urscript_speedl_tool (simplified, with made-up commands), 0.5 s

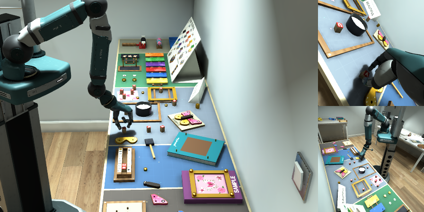R -148 980 1574, 3 99 -10, 93 0 37, 13, tips 15 27 124, 15 68 125, 6 44 74. Base. Camera 1017, 1 48 87, 100 -1 0

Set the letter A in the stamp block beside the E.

speedl(in_tool([0.001, 0.001, 0.010, -0.01, -0.01, -0.02]), a=5)
rq_move(244)
set_thumb([0.001, 0.014, 0.000])
set_index([0.000, -0.008, 0.000])
set_middle([0.000, 0.000, 0.000])
set_base([0.000, 0.000, 0.000])
